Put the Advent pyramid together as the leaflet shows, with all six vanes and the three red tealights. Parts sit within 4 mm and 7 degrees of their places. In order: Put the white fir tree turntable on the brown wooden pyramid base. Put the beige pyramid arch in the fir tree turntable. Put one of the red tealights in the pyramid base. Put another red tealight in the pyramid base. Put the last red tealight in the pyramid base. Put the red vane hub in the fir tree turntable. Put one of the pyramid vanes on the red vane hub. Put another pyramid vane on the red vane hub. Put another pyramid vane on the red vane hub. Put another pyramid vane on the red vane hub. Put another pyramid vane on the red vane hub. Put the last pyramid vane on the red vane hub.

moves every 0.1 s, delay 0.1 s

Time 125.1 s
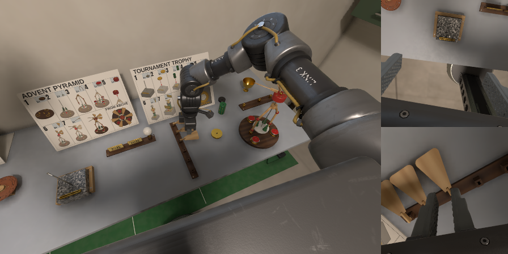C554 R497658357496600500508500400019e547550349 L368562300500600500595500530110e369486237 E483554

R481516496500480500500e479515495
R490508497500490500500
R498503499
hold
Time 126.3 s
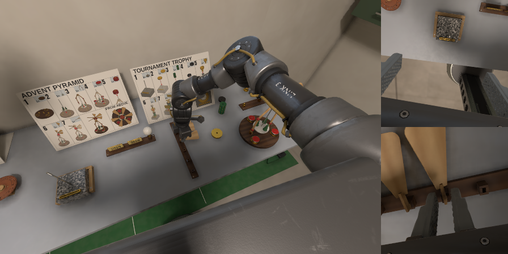C554 R489673355496600498538500408019e537562347 L368562300500600500595500530110e369485237 E483554

hold
hold
R500499500500500500481
hold
R500500500
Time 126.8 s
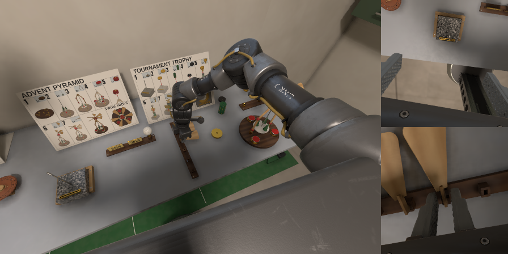C554 R489674355496600498538500408018e537563346 L368562300500600500595500530110e369485237 E483554

hold
hold
hold
R500491500
R502482500500501500500
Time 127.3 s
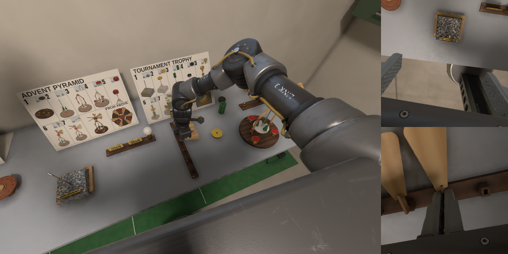C554 R489674355496600498538500408003e537563346 L368562300500600500595500530110e369485237 E483554

R508475501500506500500
R517473502500513500500
R528468505500524500500
R537464507500534500500
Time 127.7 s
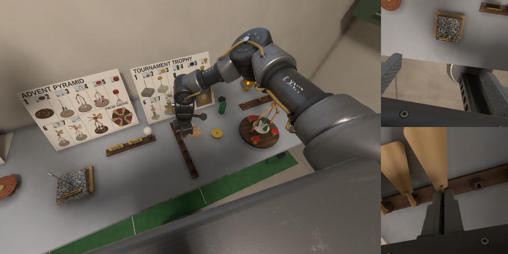C554 R491666355496600499533500405003e543556348 L368562300500600500595500530110e370485237 E483554

R541462507500541500500
R542463506499544500500
R542463506499545500500
R542464507500545499500e543476495
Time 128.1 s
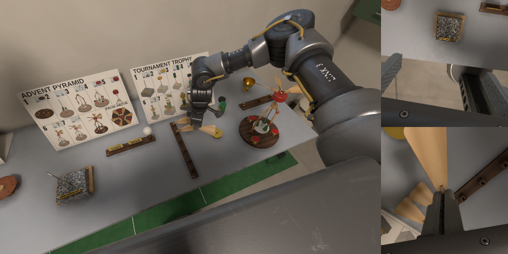C554 R506651357495600502483501402003e563547350 L368562300500600500595500530110e369485237 E483554

R543464507500545499500
R543465506499545500500
R544466506499545500500
R545467507500545499500
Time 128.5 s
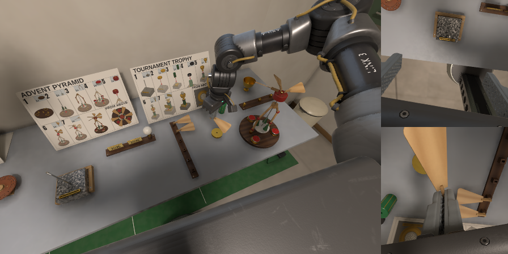C554 R526633361497600504421500439003e582538347 L368561300500600500596500530110e370485237 E483554

R545467507500545499500e533475485
R545467507500545500500e533472482
R545467506500545500500e532474480
R546469506499545499500e530478479
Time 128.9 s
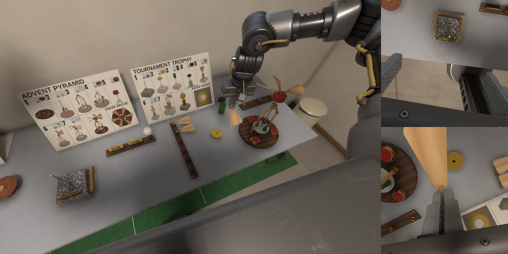C554 R544621364499600505400499499003e598530340 L368563300500600500595500530110e369486237 E483554

R546469507499545500500e525478479
R547470507500545500500e526479477
R549471507500545499500e525485478
R549474507500544499500e521485479
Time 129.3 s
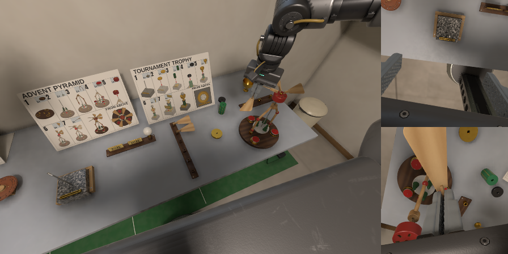C554 R563608366502600504420499559003e610521331 L368563300500600500595500530110e369486237 E483554

R545485506500536499500e518491482
R539495505500527500500
R525508503499515500500
R511515502500506499500
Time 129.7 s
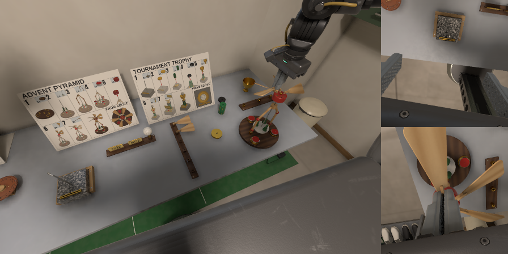C554 R582601369504600502461499592003e619518324 L368563300500600500595500530110e369486237 E483554

R502512502500501499500
hold
hold
R500500499
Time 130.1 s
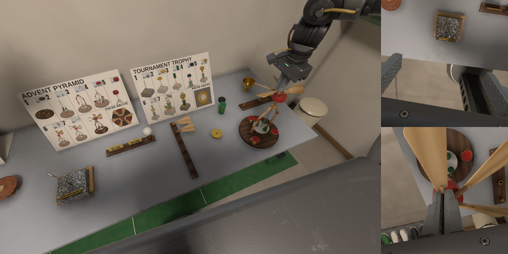C554 R585605370504600501466500594003e620521324 L368562300500600500595500530110e369486237 E483554

hold
hold
hold
R500500499
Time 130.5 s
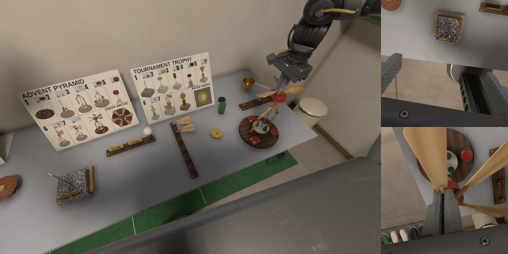C554 R585605370504600501466500594003e620521324 L368562300500600500595500530110e369486237 E483554

R500500499
hold
hold
hold
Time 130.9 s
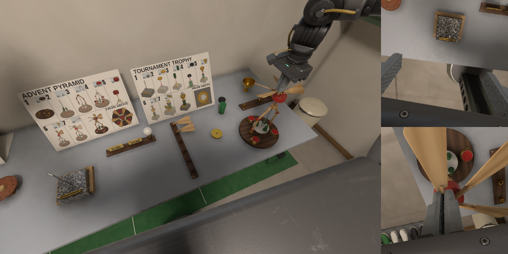C554 R585605370504600501466500594003e620521324 L368562300500600500595500530110e369486237 E483554

R500504500
R499508500
R499509500
R500508501
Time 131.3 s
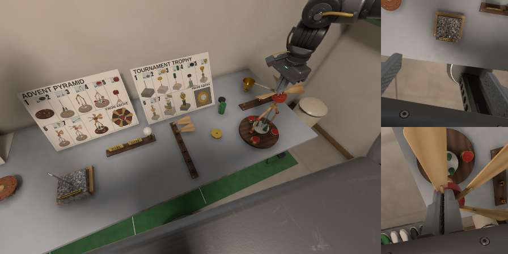C554 R585607370504600501466500594003e620522324 L368563300500600500595500530110e369486237 E483554

hold
R501504501
hold
hold
